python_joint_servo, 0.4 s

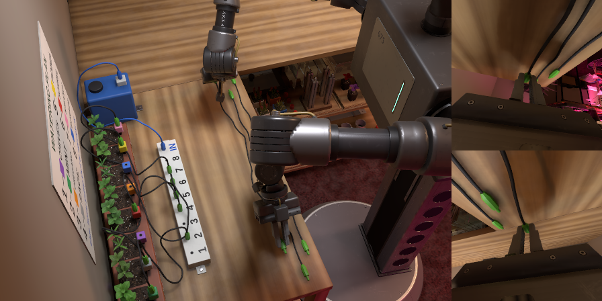R joints 95 26 -141 102 -76 -19 74, 475 -436 47, 6 -59 -80, 100 9 1, 11. L joints 94 -10 -139 104 -74 9 115, 398 195 47, -7 60 -80, -99 -12 -1, 12. Torso joints 787. Camera 631 745 1196, -10 -60 -79, -99 17 -1
right.servo_j([1.652, 0.462, -2.463, 1.786, -1.326, -0.326, 1.297])
right.gripper.move(0.011)
left.servo_j([1.645, -0.166, -2.418, 1.808, -1.297, 0.163, 2.004])
left.gripper.move(0.012)
torso.move(0.787)

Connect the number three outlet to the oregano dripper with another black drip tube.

right.servo_j([1.857, 0.508, -2.355, 1.801, -1.323, -0.134, 1.267])
right.gripper.move(0.000)
left.servo_j([1.875, -0.043, -2.286, 1.911, -1.262, 0.224, 2.040])
left.gripper.move(0.000)
